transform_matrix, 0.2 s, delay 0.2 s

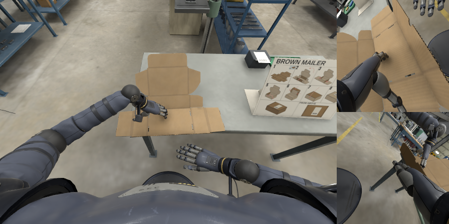R 225 -131 793, 9 16 -98, 42 89 18, 30, tips 56 104 74, 27 144 97, 4 154 102, -18 145 97, -40 123 85. L 448 97 822, -5 26 -96, -25 93 26, 96, tips 16 37 107, 21 -129 107, 4 -130 108, -13 -131 104, -31 -125 83. Base. Head 0 59. Camera 117 -1 1440, 52 0 -85, 0 -100 0
right matrix: -0.902 0.422 0.094 0.225 0.432 0.888 0.158 -0.131 -0.017 0.183 -0.983 0.793; gripper: 0.030; thumb: 0.056 0.104 0.074; index: 0.027 0.144 0.097; middle: 0.004 0.154 0.102; ring: -0.018 0.145 0.097; little: -0.040 0.123 0.085
left matrix: -0.968 -0.247 -0.053 0.448 -0.252 0.933 0.258 0.097 -0.014 0.263 -0.965 0.822; gripper: 0.096; thumb: 0.016 0.037 0.107; index: 0.021 -0.129 0.107; middle: 0.004 -0.130 0.108; ring: -0.013 -0.131 0.104; little: -0.031 -0.125 0.083
base: 0.000 0.000 0.000
head: 0.001 1.023

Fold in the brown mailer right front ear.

right matrix: -0.972 0.232 0.039 0.232 0.235 0.967 0.099 -0.202 -0.015 0.105 -0.994 0.805; thumb: 0.056 0.104 0.075; ring: -0.018 0.145 0.098
left matrix: -0.972 -0.221 -0.078 0.443 -0.234 0.924 0.302 0.100 0.005 0.312 -0.950 0.814; thumb: 0.015 0.037 0.107; middle: 0.010 -0.124 0.113
head: 0.000 1.023
